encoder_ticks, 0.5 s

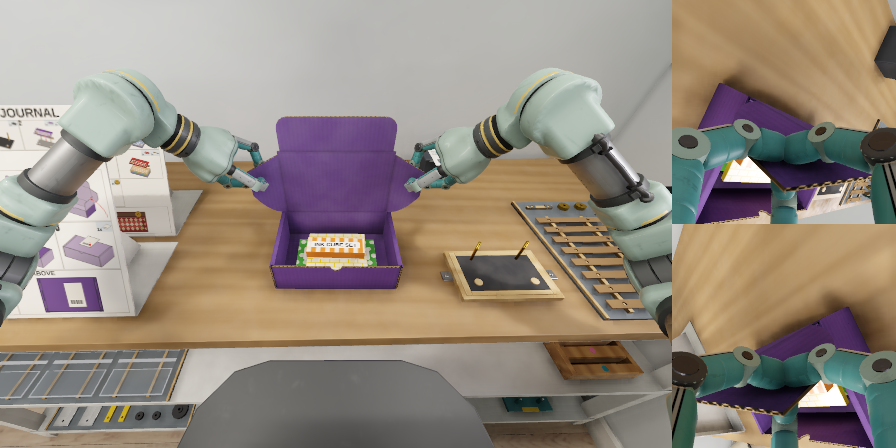R joints 72 43 -44 108 113 -102 -115, 562 -153 173, 42 51 -75, -77 -23 -59, 1, tips 0 -6 131, 6 3 132, -10 7 133. L joints 74 44 -48 107 113 -98 -118, 564 151 173, 41 -52 -75, 77 -24 59, 1, tips 0 6 132, 6 -2 133, -11 -6 132. Torso joints 232. Base. Head 0 43. Camera 109 0 473, 73 0 -68, 0 -100 0
2866,2539,1553,3279,3334,889,736,1,0,-6,131,6,3,132,-10,7,133,2895,2553,1505,3268,3334,936,705,1,0,6,132,6,-2,133,-11,-6,132,232,0,0,2048,2048,2532

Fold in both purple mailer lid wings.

2910,2549,1447,3472,3146,840,1190,3,0,7,121,-11,-6,115,8,-4,116,2940,2561,1406,3462,3142,885,1166,6,0,-7,121,-13,8,114,9,5,115,232,0,0,2048,2048,2532
